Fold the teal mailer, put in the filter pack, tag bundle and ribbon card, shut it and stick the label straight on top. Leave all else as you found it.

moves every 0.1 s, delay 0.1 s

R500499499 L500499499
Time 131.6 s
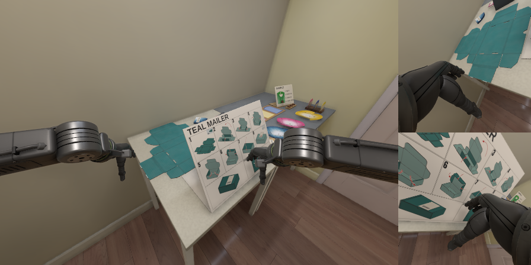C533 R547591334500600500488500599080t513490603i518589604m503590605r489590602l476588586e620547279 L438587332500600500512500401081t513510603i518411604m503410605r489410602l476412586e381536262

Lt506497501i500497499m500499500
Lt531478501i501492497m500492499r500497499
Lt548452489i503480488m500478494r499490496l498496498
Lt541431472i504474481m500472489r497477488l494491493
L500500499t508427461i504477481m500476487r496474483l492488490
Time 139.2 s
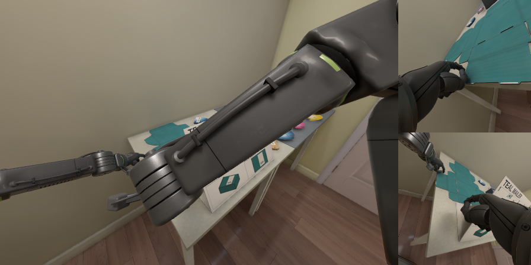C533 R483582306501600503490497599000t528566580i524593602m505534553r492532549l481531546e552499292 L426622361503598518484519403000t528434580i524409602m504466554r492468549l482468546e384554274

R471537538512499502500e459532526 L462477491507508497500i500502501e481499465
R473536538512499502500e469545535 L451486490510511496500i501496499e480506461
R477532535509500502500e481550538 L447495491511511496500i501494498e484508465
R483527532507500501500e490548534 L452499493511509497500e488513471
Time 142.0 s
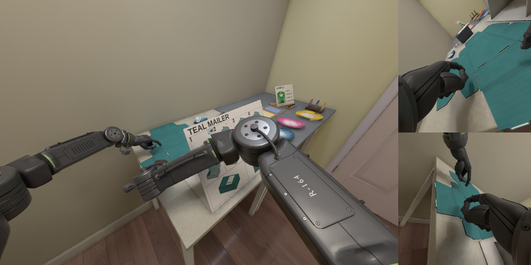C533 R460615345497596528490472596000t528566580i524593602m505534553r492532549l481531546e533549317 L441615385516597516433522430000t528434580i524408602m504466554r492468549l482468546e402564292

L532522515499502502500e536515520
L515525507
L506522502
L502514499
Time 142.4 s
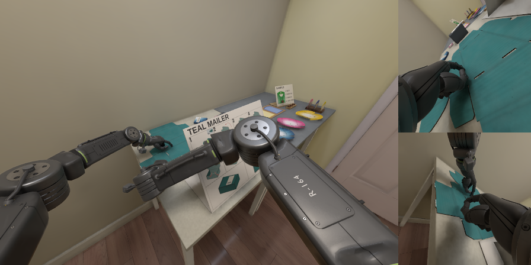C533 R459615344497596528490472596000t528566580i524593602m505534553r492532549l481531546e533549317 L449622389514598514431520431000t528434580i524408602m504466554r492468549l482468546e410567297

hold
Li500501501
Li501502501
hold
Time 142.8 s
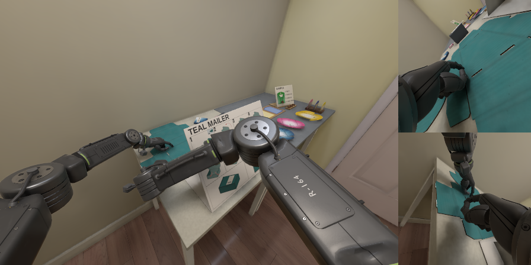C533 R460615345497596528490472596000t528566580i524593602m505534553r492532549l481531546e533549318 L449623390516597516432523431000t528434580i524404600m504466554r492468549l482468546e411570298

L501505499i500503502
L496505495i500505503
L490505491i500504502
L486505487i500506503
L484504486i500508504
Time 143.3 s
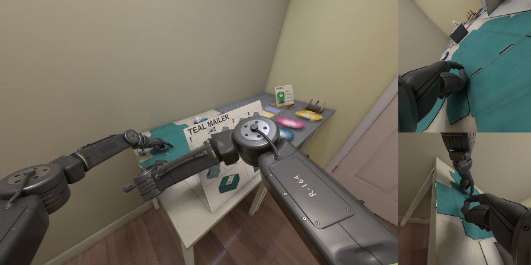C533 R460615345497596528490472596000t528566580i524593602m505534553r492532549l481531546e533549317 L448623389516597516432523431000t528434580i525401599m504466554r492468549l482468546e409570297

L487502488i500511505
Li500513506
Li499515506
Li499515506
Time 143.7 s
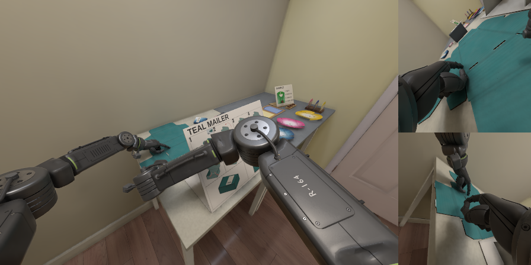C533 R460615345497596528490472596000t528566580i524593602m505534553r492532549l481531546e533549317 L444624385515598516431522431000t528434580i525398598m504466554r492468549l482468546e404569293

Li499515506
L499501498i499517506
L501490496495500505500i499518507
L504480493492500509500i498520507
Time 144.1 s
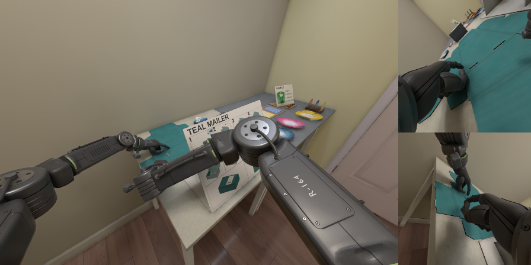C533 R459615345497596528490472596000t528566580i524593602m505534553r492532549l481531546e533549317 L444623385516598516431522431000t528434580i525400599m504466554r492468549l482468546e404569293

L506481483492500509500e498469502
L507489474i499513503e488475494
R501499499 L504502476i500500499e487490492
L501511484i501493498e493503496
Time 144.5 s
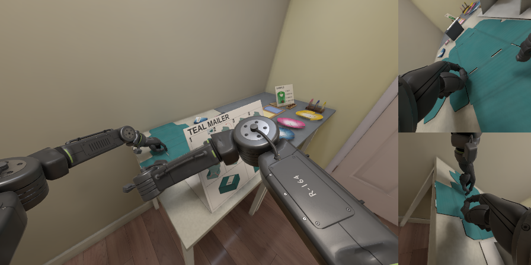C533 R459615344497596527490472596000t528566580i524593602m505534553r492532549l481531546e533549317 L445619381508599508430511429000t528434580i523420605m504466554r492468549l482468546e403561293

L496511491i501490498e495507496
L492508491i500494499e494504496
L489506489i501495498
L488505489i501496498
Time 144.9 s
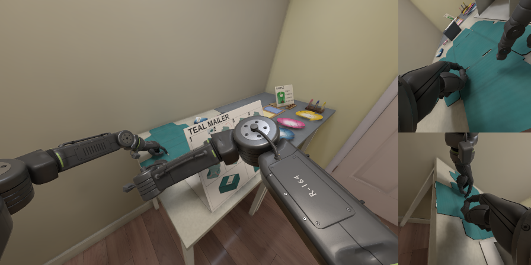C533 R460614345497596528490472596000t528566580i524593602m505534553r492532549l481531546e533549317 L444620377508599509430512429000t528434580i523409603m504466554r492468549l482468546e399560291

L487503489
L487501489i501501500
L490501491i501503502
Li500505503
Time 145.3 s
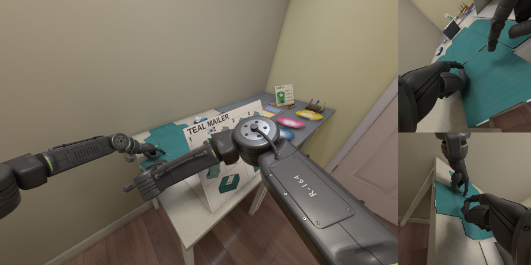C533 R459615345497596527490472596000t528566580i524593602m505534553r492532549l481531546e533549317 L440621373508599508430511429000t528434580i525400598m504466554r492468549l482468546e395560287

Li500506503
Li499508504
Li499509504
L499498498i499510504
L496489496501499500500i499511505
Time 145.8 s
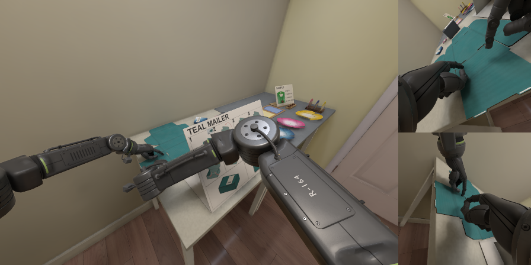C533 R459614345497596528490472596000t528566580i524593602m505534553r492532549l481531546e533549317 L439621372508599508430511429000t528434580i525400598m504466554r492468549l482468546e394560286

L492479493503498498500i499511504
L485476488507495494500i499511504
L479479483511493490500i500501500
L474484479514491487500i500497499
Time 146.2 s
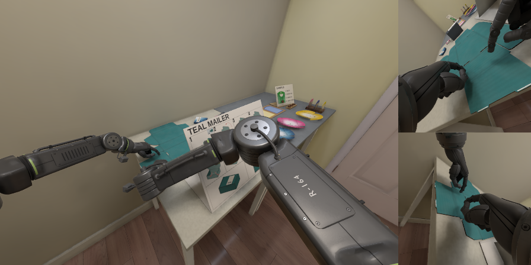C533 R460615345497596527490472596000t528566580i524593602m505534553r492532549l481531546e533549317 L436616370510599511432515428000t528434580i524412603m504466554r492468549l482468546e391558282

L474487480514491487500i500495498e471509458
L482491485510493490500i500497499
hold
hold
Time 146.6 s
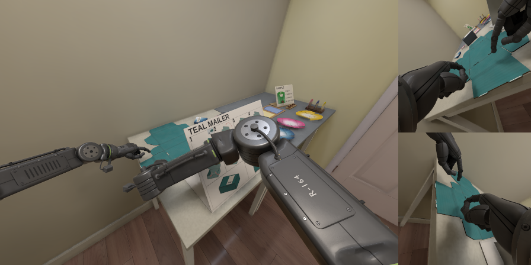C533 R460614345497596528490472596000t528566580i524593602m505534553r492532549l481531546e533549317 L428611364522593529444537426000t528434580i524408602m504466554r492468549l482468546e380561267

hold
hold
hold
hold
hold
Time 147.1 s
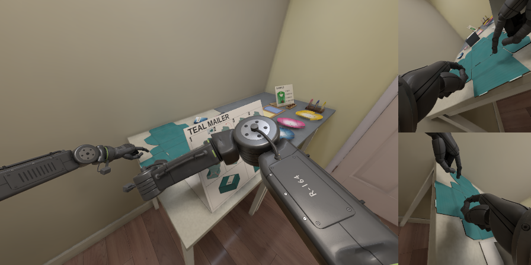C533 R460614345497596528490472596000t528566580i524593602m505534553r492532549l481531546e533549317 L428611364523593530445537426000t528434580i524408602m504466554r492468549l482468546e380561267

L502499499
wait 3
Lt500502501i499500500
Lt499514514i496500501m500500502
Lt495538525i493502502m501499504r500500501l500500501
Lt490559523i491503502m501498507r500499503l500499502
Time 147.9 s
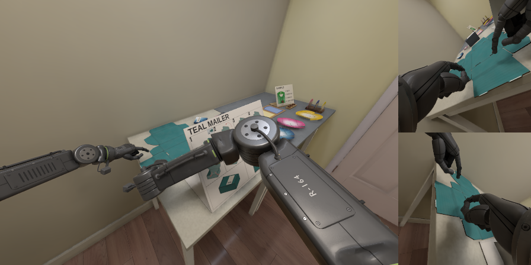C533 R460614345497596528490472596000t528566580i524593602m505534553r492532549l481531546e533549317 L428611364523593530445537426000t527442588i522407602m504466555r492468549l482468546e380561267

Lt489556511r500498505l501500502
Lt490541499i496502500m500498504
Lt494522496i498501500m500499502l500500501
hold
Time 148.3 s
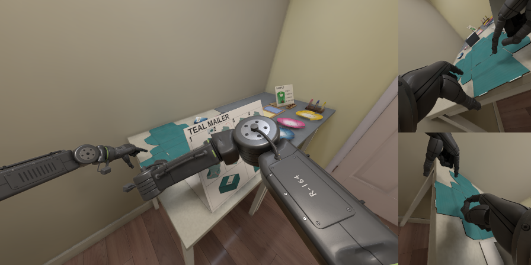C533 R460614345497596528490472596000t528566580i524593602m505534553r492532549l481531546e533549317 L428611364523593530445537426056t514506604i513411604m505464561r492467554l482468548e380561267

Lr500500501l500499501
hold
Ll501499501
L501499498501500500500t499495501i500506501
L501500497504500498500t500488501i500513502
L500500495507500495500t500484501i500516501
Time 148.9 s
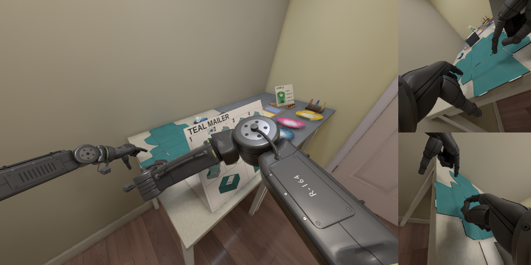C533 R460614345497596528490472596000t528566580i524593602m505534553r492532549l481531546e533549317 L428611364523593530445537426058t513509604i513413604m505464562r492467555l482467550e380561267

L500501493510501492500t500487500i500514500
L499501492512501490500t500488500i500512500
L498502492513501490500t500487500i500512500
L498502493513500490500t500488500i500511500
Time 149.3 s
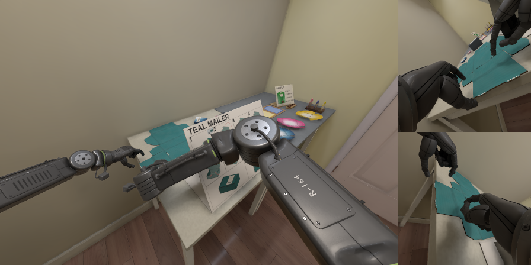C533 R460614345497596527490472596000t528566580i524593602m505534553r492532549l481531546e533549317 L428612363530587539447549430032t513492604i513432605m505464562r492467555l482467550e378568262

L499502493513501490500t500491500i500505500
L499502493512501490500t500498500i500503500e506544482
L499502493512501490500e510546482
L499502493512500490500t500490497i501512497m500500499r500499499l500500499e513547483
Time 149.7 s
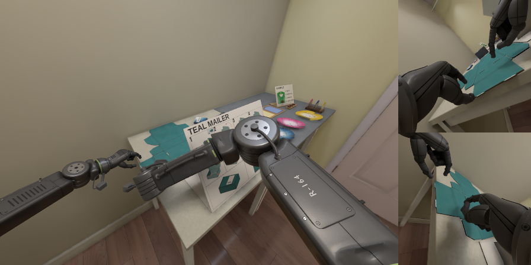C533 R460615345497596527490472596000t528566580i524593602m505534553r492532549l481531546e533549317 L427612361541575552454566440016t513481605i513441605m505464562r492467555l482467550e379584254

L499503493513500490500t500499500i500501500m500500501r500499500l500500501e517547484
L498503493513500490500t500489498i501510498m500500499r500500499l500500499e520546486
L498503493513501490500t499503501i499495501m500499501r500500501l500500501e524545488
L499503494512501491500e526543490
